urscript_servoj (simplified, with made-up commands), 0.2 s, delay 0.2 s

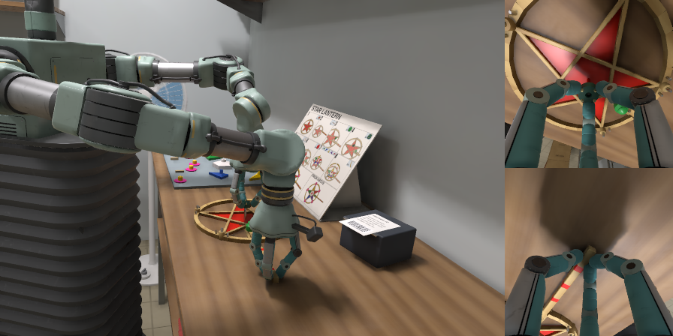R joints 87 21 -103 59 -113 91 -16, 628 -176 15, 0 0 -100, -89 -46 0, 7, tips 0 -17 146, 6 6 143, -6 6 143. L joints 95 21 -108 92 -112 88 46, 521 83 53, 0 0 -100, 100 5 0, 22, tips 0 19 146, 17 -10 146, -17 -10 146. Torso joints 319. Base. Camera 698 -838 418, -17 94 -28, 98 19 6
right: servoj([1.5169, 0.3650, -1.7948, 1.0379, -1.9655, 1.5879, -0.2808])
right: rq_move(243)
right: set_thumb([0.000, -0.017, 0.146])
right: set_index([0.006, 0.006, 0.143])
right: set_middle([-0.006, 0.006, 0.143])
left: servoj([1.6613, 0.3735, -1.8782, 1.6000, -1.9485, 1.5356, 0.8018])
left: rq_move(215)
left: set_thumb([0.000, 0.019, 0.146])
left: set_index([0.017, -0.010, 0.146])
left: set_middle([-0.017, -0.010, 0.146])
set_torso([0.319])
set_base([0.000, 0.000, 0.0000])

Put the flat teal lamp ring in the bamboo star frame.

right: servoj([1.5175, 0.3644, -1.7955, 1.0373, -1.9652, 1.5893, -0.2824])
right: rq_move(255)
right: set_thumb([0.001, -0.004, 0.140])
right: set_index([0.000, -0.004, 0.138])
right: set_middle([-0.002, -0.001, 0.139])
left: servoj([1.6414, 0.3712, -1.8832, 1.5959, -1.9612, 1.5202, 0.8118])
left: rq_move(241)
left: set_thumb([0.000, 0.015, 0.144])
left: set_index([0.011, -0.007, 0.144])
left: set_middle([-0.010, -0.006, 0.143])
set_base([0.000, 0.000, 0.0004])
